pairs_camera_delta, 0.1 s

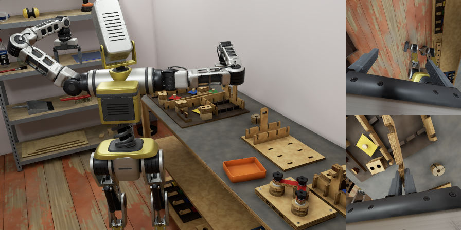R 288 -166 1978, 6 91 41, 99 -10 8, 8. L -546 -279 1909, 6 91 41, 100 -4 -4, 110. Base. Camera 1713, -6 -91 -41

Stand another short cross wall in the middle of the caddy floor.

R: position x=+28 y=+14 z=-52 rotation rx=+0.1 ry=+9.7 rz=+4.3 grip=-8 | L: position x=+0 y=+0 z=+0 | base forward=+0 left=+0 turn_left=+0.0
